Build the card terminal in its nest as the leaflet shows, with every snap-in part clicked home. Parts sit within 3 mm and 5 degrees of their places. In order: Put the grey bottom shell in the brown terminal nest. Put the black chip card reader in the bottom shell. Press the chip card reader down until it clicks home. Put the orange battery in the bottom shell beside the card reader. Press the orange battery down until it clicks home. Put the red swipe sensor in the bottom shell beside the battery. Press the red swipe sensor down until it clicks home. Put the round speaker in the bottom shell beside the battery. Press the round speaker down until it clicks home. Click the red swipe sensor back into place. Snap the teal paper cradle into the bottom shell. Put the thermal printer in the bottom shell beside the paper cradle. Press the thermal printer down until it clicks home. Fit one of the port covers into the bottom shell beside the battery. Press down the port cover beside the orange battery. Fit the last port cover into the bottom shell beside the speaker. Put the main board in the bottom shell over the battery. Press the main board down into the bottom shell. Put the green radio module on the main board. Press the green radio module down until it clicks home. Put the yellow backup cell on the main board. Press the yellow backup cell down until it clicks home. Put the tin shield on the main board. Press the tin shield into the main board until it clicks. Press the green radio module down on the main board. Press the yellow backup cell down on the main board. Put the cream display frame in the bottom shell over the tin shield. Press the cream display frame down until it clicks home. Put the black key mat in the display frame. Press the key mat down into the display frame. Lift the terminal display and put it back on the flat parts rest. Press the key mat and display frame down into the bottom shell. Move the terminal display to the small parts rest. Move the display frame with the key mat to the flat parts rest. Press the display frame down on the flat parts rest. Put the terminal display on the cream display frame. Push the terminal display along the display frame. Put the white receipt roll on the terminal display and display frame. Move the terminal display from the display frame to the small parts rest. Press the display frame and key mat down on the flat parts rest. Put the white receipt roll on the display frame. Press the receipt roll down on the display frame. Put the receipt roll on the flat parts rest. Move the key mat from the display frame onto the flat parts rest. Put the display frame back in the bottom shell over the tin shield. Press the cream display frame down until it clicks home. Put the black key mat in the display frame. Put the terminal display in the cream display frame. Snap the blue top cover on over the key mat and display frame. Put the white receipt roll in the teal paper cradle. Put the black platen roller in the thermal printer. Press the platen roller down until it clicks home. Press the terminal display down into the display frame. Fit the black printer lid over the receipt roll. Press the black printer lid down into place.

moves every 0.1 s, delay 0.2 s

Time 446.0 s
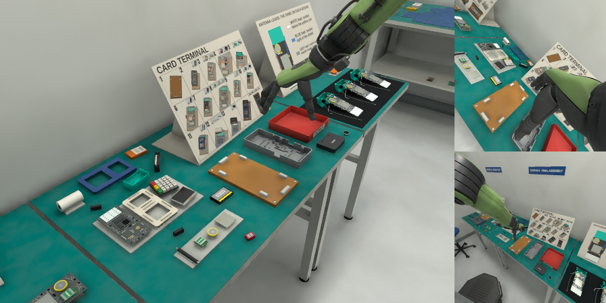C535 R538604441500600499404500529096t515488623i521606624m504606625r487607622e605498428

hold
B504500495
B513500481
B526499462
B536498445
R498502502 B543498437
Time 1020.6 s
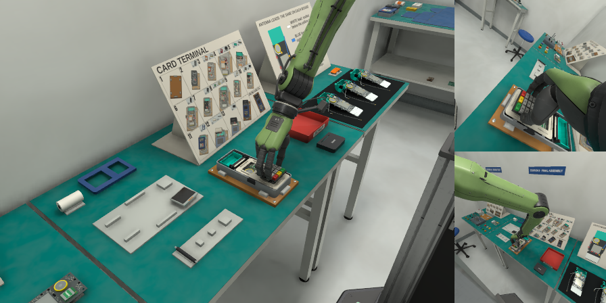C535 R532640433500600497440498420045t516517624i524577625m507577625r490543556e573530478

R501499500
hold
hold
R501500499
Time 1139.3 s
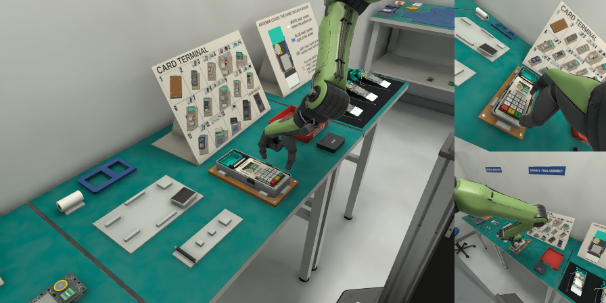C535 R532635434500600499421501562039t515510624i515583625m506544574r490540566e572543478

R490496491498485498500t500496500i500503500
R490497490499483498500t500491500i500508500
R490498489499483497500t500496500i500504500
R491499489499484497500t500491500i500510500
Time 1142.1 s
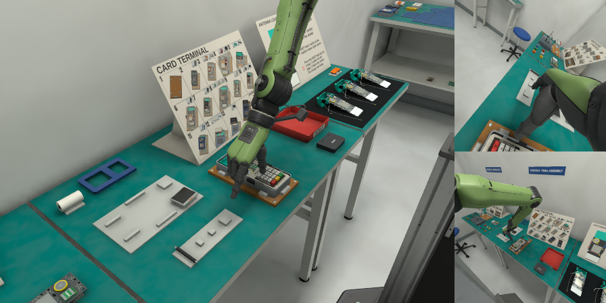C535 R515634412501600500437501422069t515488623i516601625m506544574r490540566e550528472

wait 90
R501500500
hold
R500501500
R500502500
R500503500
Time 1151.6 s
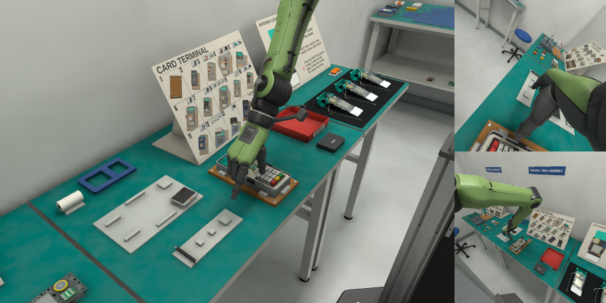C535 R515634412501600499438500421069t515488623i516601625m506544574r490540566e550529472

R500503500e499503500
R500504500
R500504499
R500504499
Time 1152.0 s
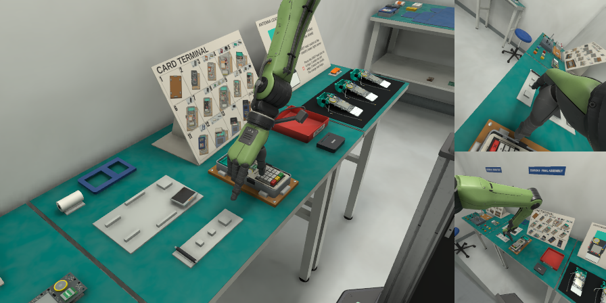C535 R515635412501600499438500421069t515488623i516601625m506544574r490540566e550530472

R500504500
R500505500e500505500
R500505500
R500506500
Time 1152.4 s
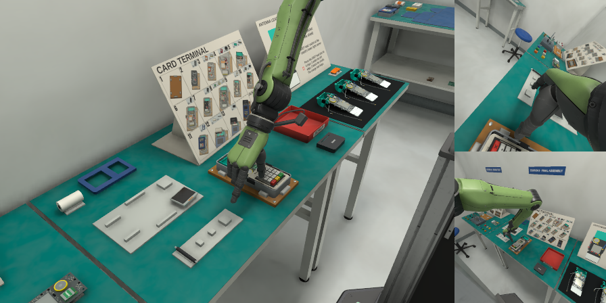C535 R515637412501600499438500421069t515488623i516601625m506544574r490540566e550531472

R500505500
R501505500
R501504499
R500505499
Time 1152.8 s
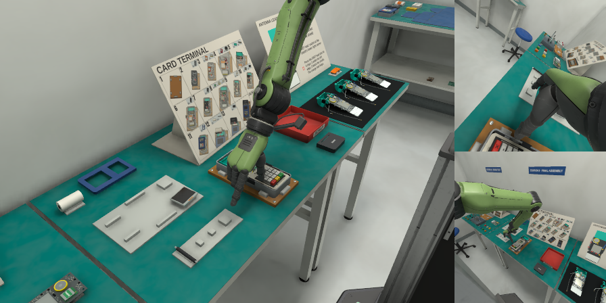C535 R515639412501600499438500421069t515488623i516601625m506544574r490540566e550534472

R500504500
R500504500
R500503500
R500503500
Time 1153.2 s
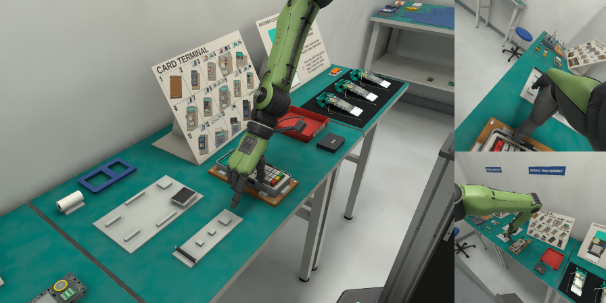C535 R515641412501600499438500421069t515488623i516601625m506544574r490540566e550536472

R500502500
R500502500
hold
hold
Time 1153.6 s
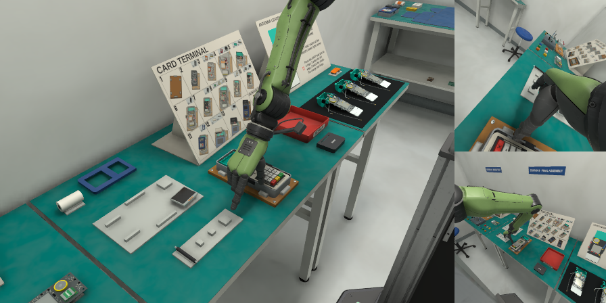C535 R515642412501600499438500421069t515488623i516601625m506544574r490540566e550537472

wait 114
R501500500
R502501501501499499500
R503501503
R503501503501499499500
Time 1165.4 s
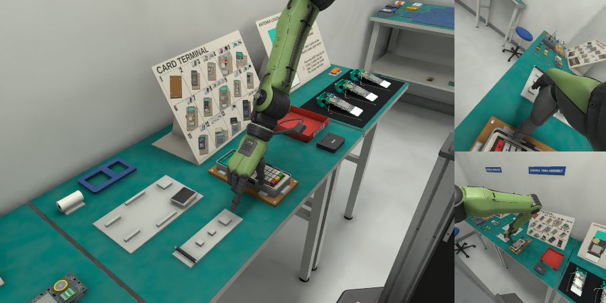C535 R515643412501600500438500421069t515488623i516601625m506544574r490540566e550537472

R503500502
hold
hold
hold
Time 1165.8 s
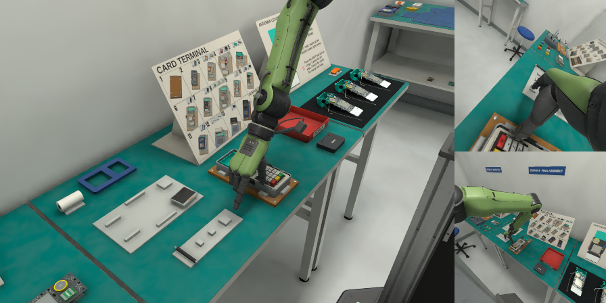C535 R516643413502600501439502420069t515488623i516601625m506544574r490540566e550536472

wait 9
R500500499
hold
R499499499
R499499499
R499500499
hold
hold
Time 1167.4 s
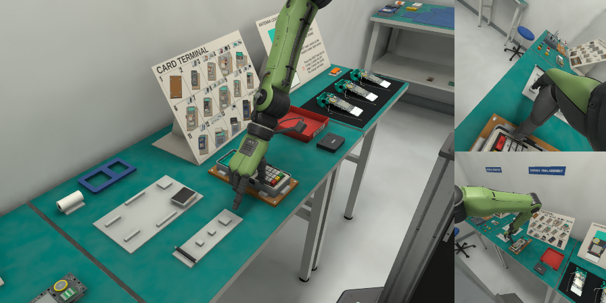C535 R516643413502600501439502420069t515488623i516601625m506544574r490540566e549536472

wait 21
R501500500
R502500501
R503500501
R502500501
hold
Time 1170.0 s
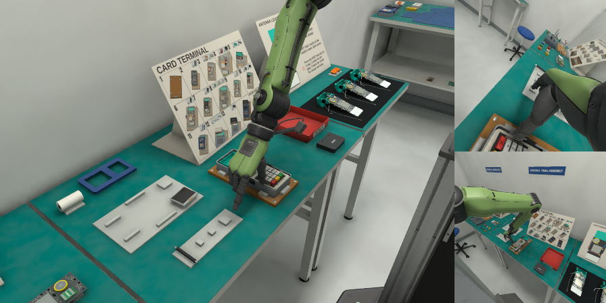C535 R516643413502600501439502420069t515488623i516601625m506544574r490540566e549536472

hold
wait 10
R501500501500499499500
hold
hold
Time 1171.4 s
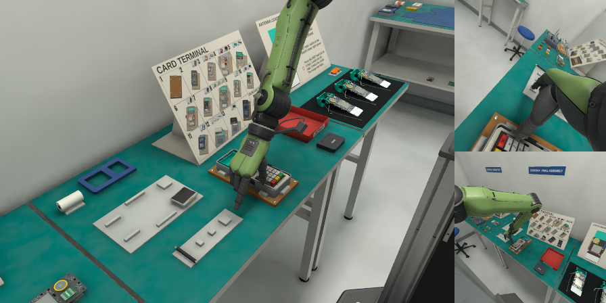C535 R517643413502600501439502420069t515488623i516601625m506544574r490540566e549536472

hold
hold
hold
hold
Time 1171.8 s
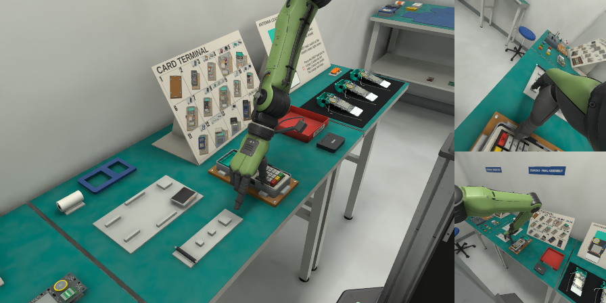C535 R517643413503600501440502420069t515488623i516601625m506544574r490540566e549536472

hold
hold
hold
hold
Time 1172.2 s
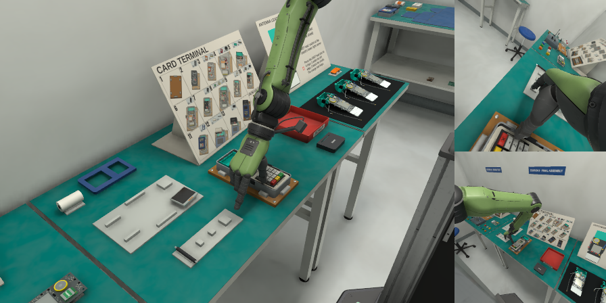C535 R517643413503600501440502420069t515488623i516601625m506544574r490540566e549536472

hold
hold
hold
R500500500
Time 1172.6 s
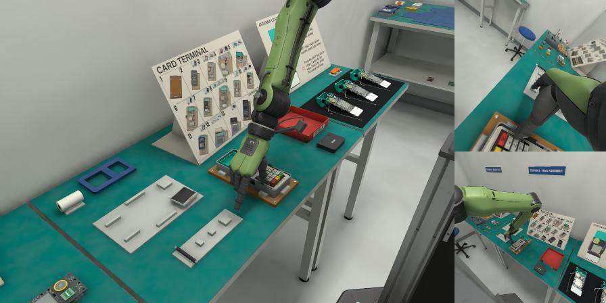C535 R517643414503600501440502420069t515488623i516601625m506544574r490540566e549536472

hold
R500500501
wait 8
Rt500499499
hold
Rt500499500
R501499500t500500501
R502499500501500500500
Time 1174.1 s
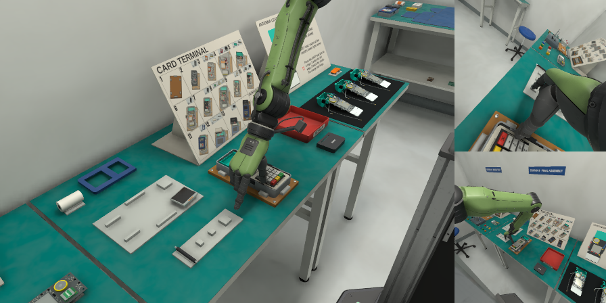C535 R517643414503600501440503420069t515488622i516601625m506544574r490540566e549535472

Rt500499500
hold
hold
hold
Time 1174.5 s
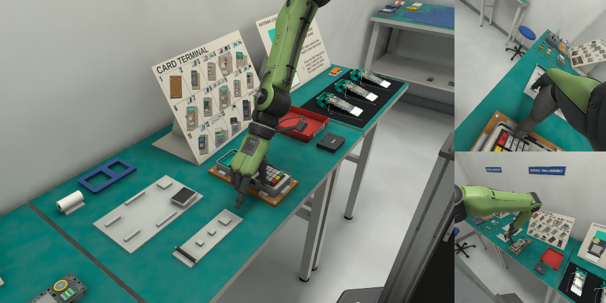C535 R517643414503600502440503420068t515489624i516602625m506544574r490540566e549535472

Rt500497499
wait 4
Rt501496498
hold
hold
Rt502497499
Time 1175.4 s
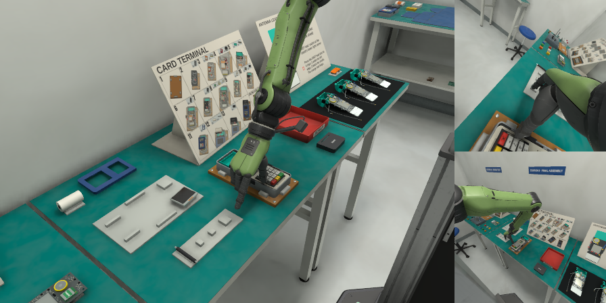C535 R517643414503600502440503420069t515489623i516602625m506544574r490540566e549535472

Rt503498500
Rt502499500
R501501501500499499500t501500500
Rt500501500
hold
Rt499500500
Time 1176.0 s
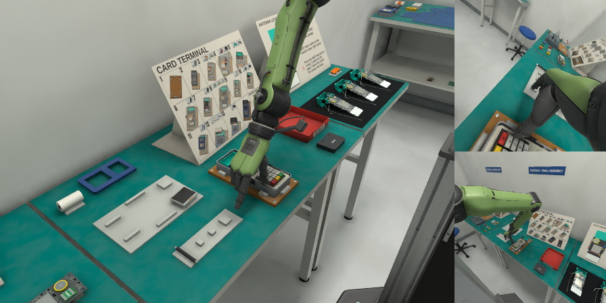C535 R518643414503600502441503420068t517490623i516602625m506544574r490540566e549535471

Rt499499500
Rt499498500
Rt499497500
Rt499497499
hold
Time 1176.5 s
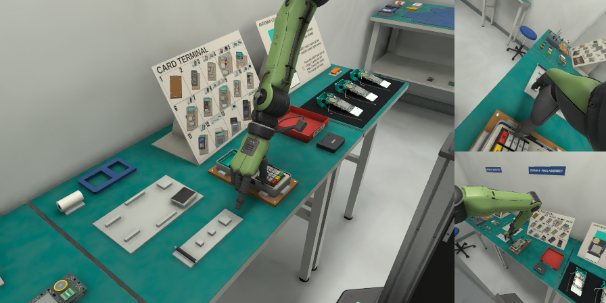C535 R518643414504600502441504419067t516490624i516602625m506544574r490540566e548535471

Rt499496498
Rt499495498
hold
Rt499494498
hold
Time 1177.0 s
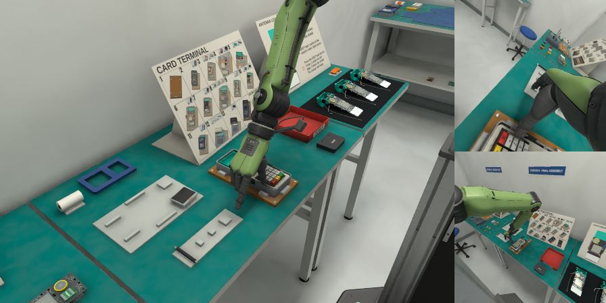C535 R517643414504600502441503419067t515490624i516602625m506544574r490540566e548535471

Rt499493498
hold
hold
hold
R502500502t499493498
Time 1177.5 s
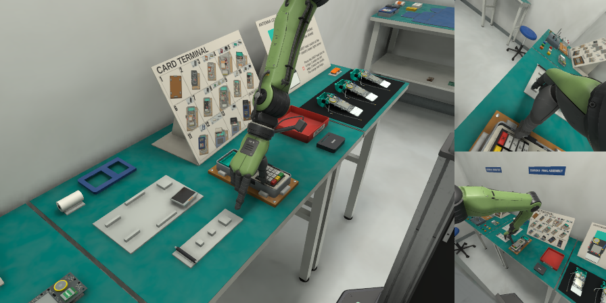C535 R517643414504600502441504419069t515489623i516602625m506544574r490540566e548535471

hold
hold
Rt499492497
hold
Rt500491497
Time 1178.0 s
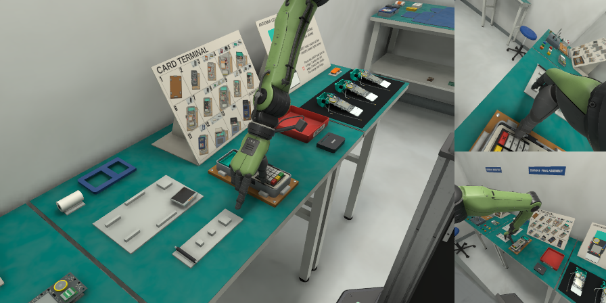C535 R518643414504600502441504419068t515490624i516602625m506544574r490540566e548535471

Rt500491496
Rt500490496
hold
Rt500492497
Rt500493498
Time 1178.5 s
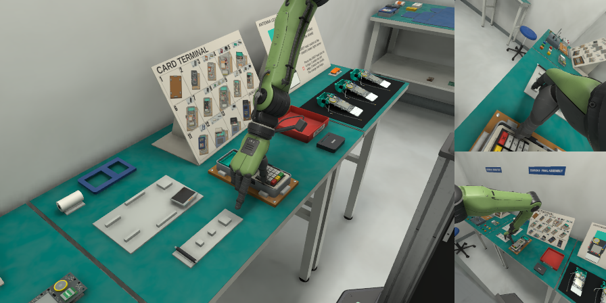C535 R518643414504600502441504419069t515489623i516602625m506544574r490540566e548535471

Rt501494498
Rt503494498
Rt501494498
Rt503493498
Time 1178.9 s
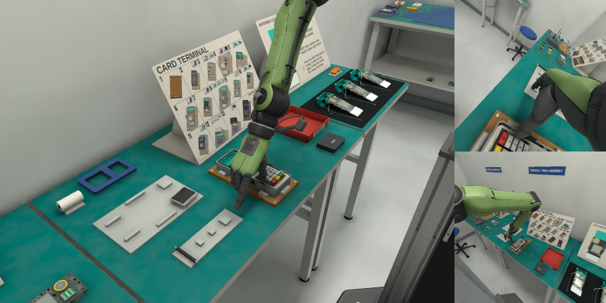C535 R518643414504600502441504419068t515489623i516603625m506544574r490540566e548535471

Rt503493497
Rt501493497
Rt501492497
hold
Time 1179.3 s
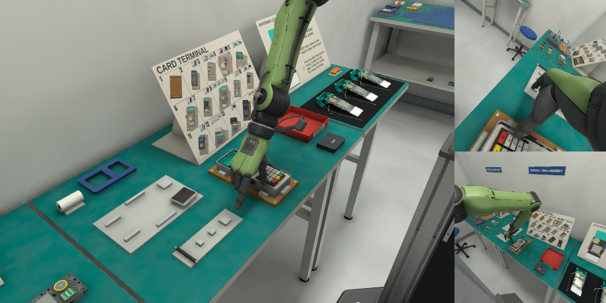C535 R518643414504600502441504419068t516490623i516603625m506544574r490540566e548535471

hold
Rt502493497
Rt503493497
Rt502493497
Rt500493498
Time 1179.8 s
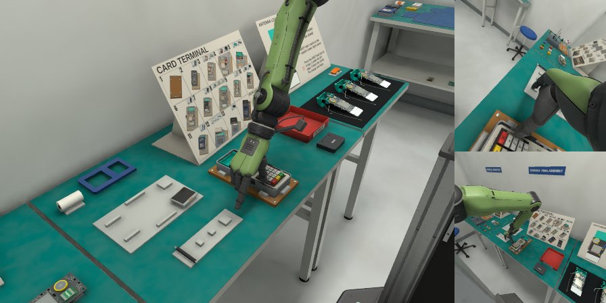C535 R518643414504600502441504419069t516489623i516603625m506544574r490540566e548535471

Rt501493498
Rt499493498
Rt501493497
hold
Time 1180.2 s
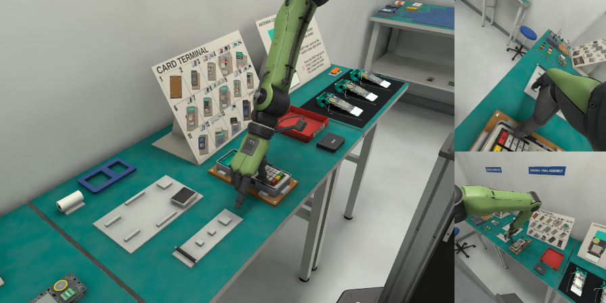C535 R518643414504600502441504419069t516489623i516603625m506544574r490540566e548535471

hold
hold
Rt498493498
Rt501493498
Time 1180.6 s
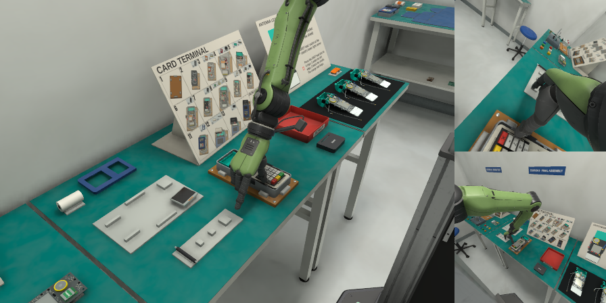C535 R518643414504600502441504419069t516489623i516603625m506544574r490540566e548535471

Rt499493497
Rt501492497
Rt502492497
Rt499492497
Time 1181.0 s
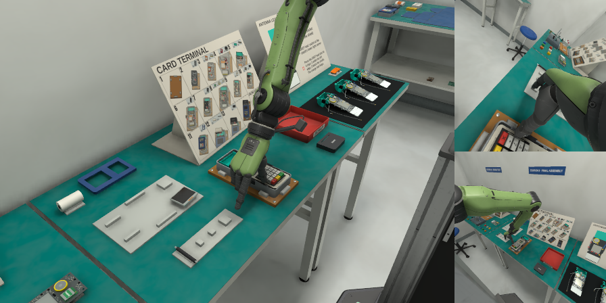C535 R518643414504600502441504419069t516489623i516603625m506544574r490540566e548535471

R502500502501500499500t502492497
Rt500492497
Rt502492497
Rt499492497
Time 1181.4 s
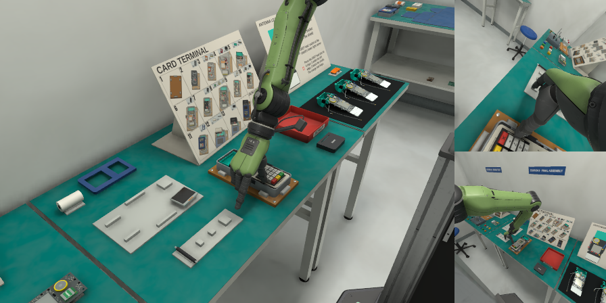C535 R518643414504600502441504419069t516489623i516603624m506544574r490540566e548534471

Rt501491497
Rt499491497
Rt502491496
Rt501491496
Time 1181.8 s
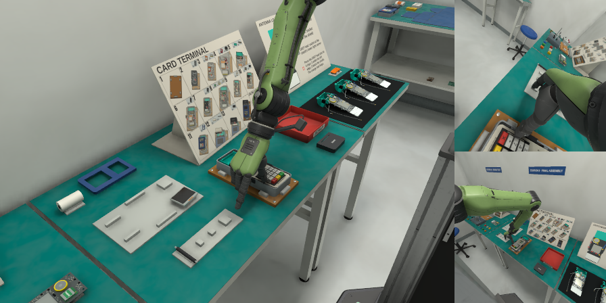C535 R518643414504600502441505419069t516490623i516604624m506544574r490540566e548534471

R501501501500499500500
Rt499491496
Rt501490496
Rt498490496
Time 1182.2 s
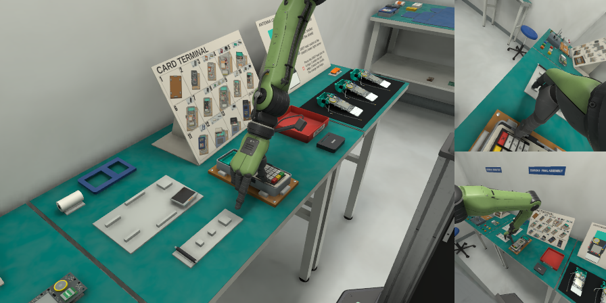C535 R518643414505600502442505419069t516489622i516604624m506544574r490540566e547534471

Rt500490496
hold
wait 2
Rt501490497
hold
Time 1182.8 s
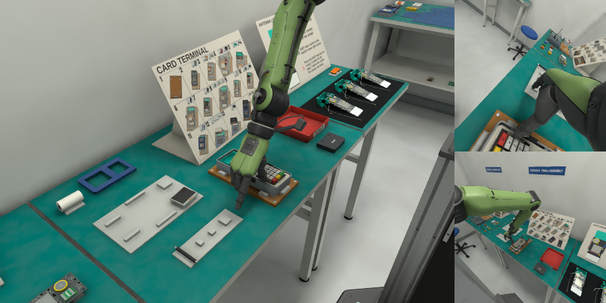C535 R518643414505600502442505419070t516488622i516604624m506544574r490540566e547534471

hold
Rt503489495
R502501503t502489495
Rt500489495
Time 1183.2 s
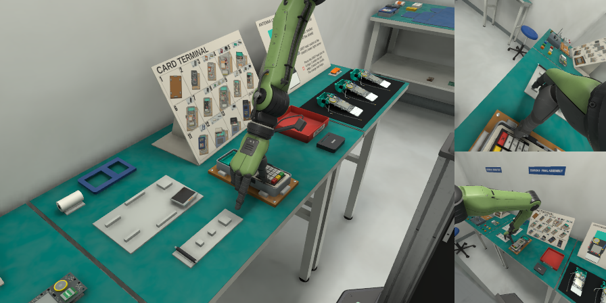C535 R518643414505600502442505419070t517489623i516604624m506544574r490540566e547534471

hold
hold
hold
hold
Rt500488495
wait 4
